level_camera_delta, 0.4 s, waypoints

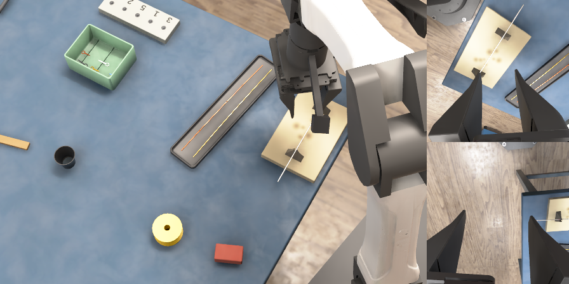R 310 920 649, 1 100 0, -66 1 -75, 75. L 104 961 510, -1 100 1, -99 -1 -13, 40. Camera 1882, -4 90 43, 100 4 0

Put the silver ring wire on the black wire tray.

R500500500 L512554530499544500497
